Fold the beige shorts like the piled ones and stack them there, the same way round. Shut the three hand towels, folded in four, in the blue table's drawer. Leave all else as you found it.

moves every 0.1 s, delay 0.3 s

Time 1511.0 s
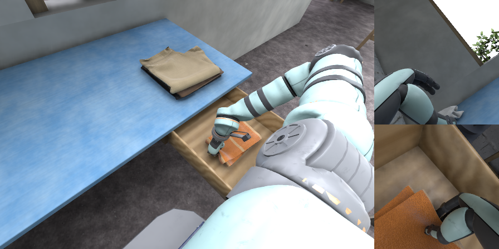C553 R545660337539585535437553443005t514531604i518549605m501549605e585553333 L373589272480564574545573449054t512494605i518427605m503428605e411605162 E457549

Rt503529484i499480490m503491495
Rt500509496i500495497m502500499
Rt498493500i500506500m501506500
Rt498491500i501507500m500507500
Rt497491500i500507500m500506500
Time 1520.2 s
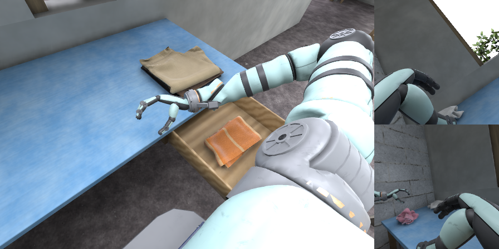C553 R482594322441538429419464547056t513505604i518574605m503573605e584546334 L373589272480564574545573449054t512494605i518427605m503428605e411605162 E457549

R495494507489507503500
R496494507489507502500
R496495507489506502500
R497495508489506503500
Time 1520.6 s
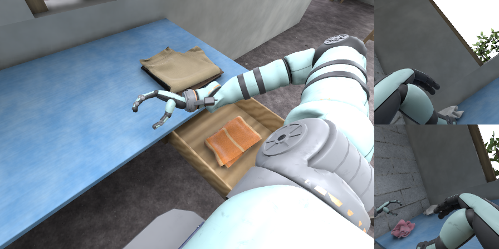C553 R479592325433524429426470560056t513505604i518574605m503573605e584549334 L373589272480564574545573449054t512494605i518427605m503428605e411605162 E457549

R497495509489506503500
R497496509489506502500
R498497509489506502500
R499497509489506503500
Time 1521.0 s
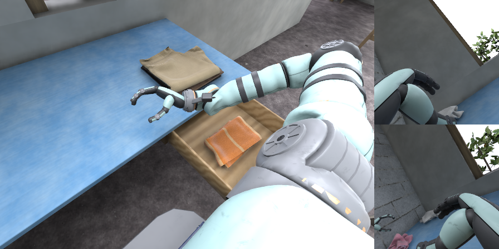C553 R477589330427510433433478571056t513505604i518574605m503573605e584552334 L373589272480564574545573449054t512494605i518427605m503428605e411605162 E457549

R499497510489506503500
R500497510489506503500
R501498510489506503500
R501498511489506502500
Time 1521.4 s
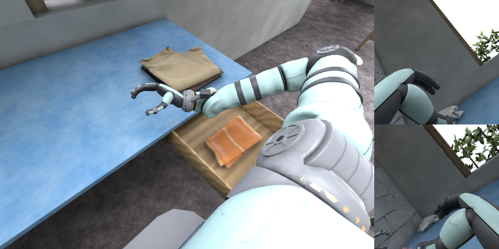C553 R476588334421495439440489579056t513505604i518574605m503573605e584554334 L373589272480564574545573449054t512494605i518427605m503428605e411605162 E457549

R500498508491504502500
hold
hold
R501498499
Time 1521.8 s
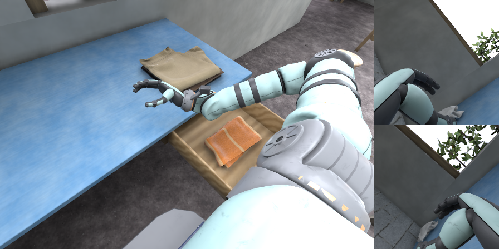C553 R476587339417483447447500585056t513505604i518574605m503573605e584556334 L373589272480564574545573449054t512494605i518427605m503428605e411605162 E457549

hold
E507499
R500499499 E526498
E555495
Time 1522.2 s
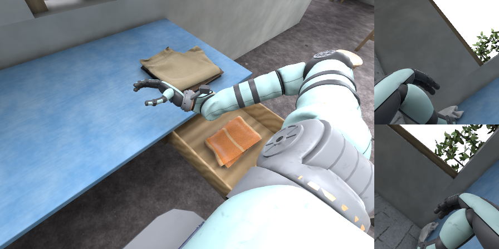C553 R476587340417483448447500585056t513505604i518574605m503573605e584556334 L373589272480564574545573449054t512494605i518427605m503428605e411605162 E457549

E587492
E616489
E637487
E649486
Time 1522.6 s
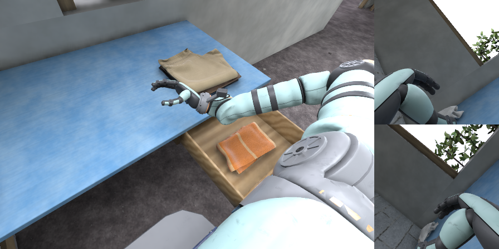C553 R498588341408483465464500593056t513505604i518574605m503573605e602557314 L383589296495564576534573441054t512494605i518427605m503428605e399605180 E468548

E651485
E643486
E625488
E599491
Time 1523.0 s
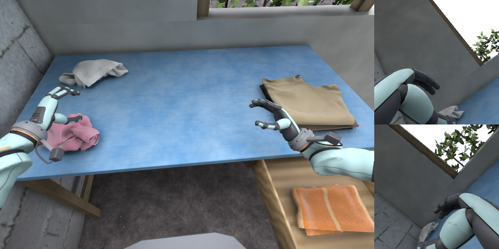C551 R562588319405483525526500597056t513505604i518574605m503573605e631557236 L442590349540564565494573432054t512494605i518427605m503428605e388606245 E504544

E565494
hold
hold
hold
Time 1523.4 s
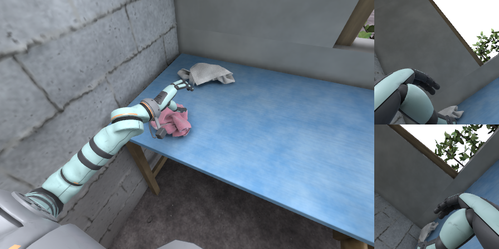C547 R595589279427483566567500574056t513505604i518574605m503573605e619558174 L502591360566564539463573442054t512494605i518427605m503428605e407607293 E532542

hold
hold
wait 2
L497498498498499502500
L494498497496499505500m500499500
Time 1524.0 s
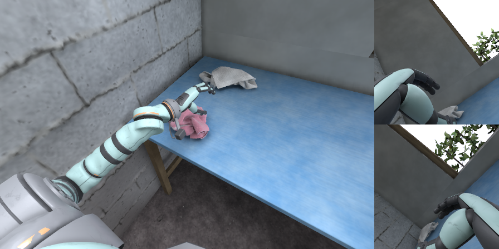C546 R597589274430483569570500571056t513505604i518574605m503573605e616558168 L508591359567564536460573444054t512494605i518427605m503428605e410607297 E534541

L491499496494498508500
L488499496492497511500
L487499497491497512500
L488500498491497511500t500501500i500499500
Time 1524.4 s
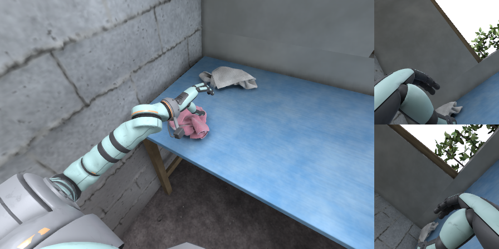C546 R597589274430483569570500571056t513505604i518574605m503573605e616558168 L506591358562571534456567439055t512494605i518427605m503427605e408604299 E534541

L488501499491498511500
L488501500491498512500
L488501501491497512500
L488502502491497512500
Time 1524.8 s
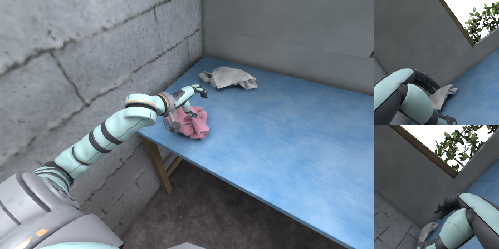C546 R597589274430483569570500571056t513505604i518574605m503573605e616558168 L500593357547585525449549430056t512495605i518426605m503427605e404596306 E534541

L489503503491498512500
L489503504491498512500
L489503505491498512500
L489503506491499512500
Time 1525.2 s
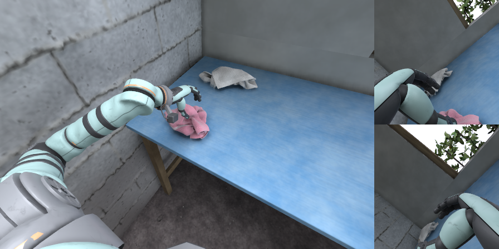C546 R597589274430483569570500571056t513505604i518574605m503573605e616558168 L495595358529594515444529422056t512495605i518426605m503427605e402586313 E534541

L488504507491500512500
L487505507492500512500
L487506508492500511500
L488506508491500511500
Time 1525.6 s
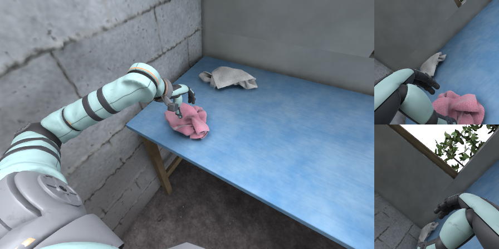C546 R597589274430483569570500571056t513505604i518574605m503573605e616558168 L489597361511599502442508419056t512495605i518426605m503427605e402575319 E534541

L490505507493500509500
L493502504496500506500
L496500501
hold
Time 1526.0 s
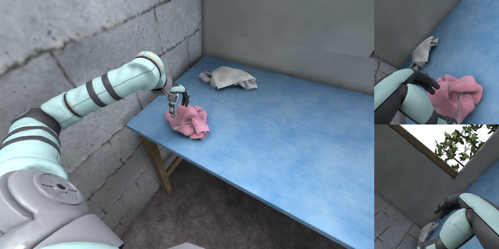C546 R597589274430483569570500571056t513505604i518574605m503573605e616558168 L484601364495599490443489419056t512495605i518426605m503427605e405569323 E534541

hold
hold
hold
hold
L500499500
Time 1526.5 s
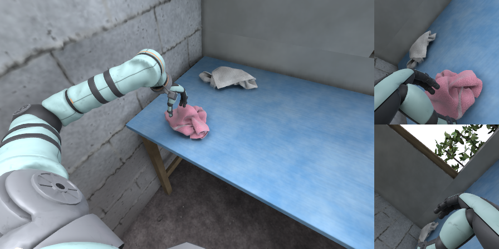C546 R597589274430483569570500571056t513505604i518574605m503573605e616558168 L483601365492599489443486419056t512495605i518426605m503427605e405568324 E534541

hold
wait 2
L503502499m500499500
L507505498501500499500t500501500i500499500
L511507498503500498500
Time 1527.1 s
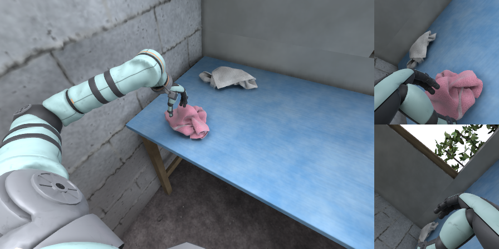C546 R597589274430483569570500571056t513505604i518574605m503573605e616558168 L483601365492599489443486419056t512495605i518426605m503427605e405569324 E534541

L514509498503500498500m500499500
L515511498503500498500e512519501
L515511498503500498500t500501500i500499500m500499500
L515511498503500498500
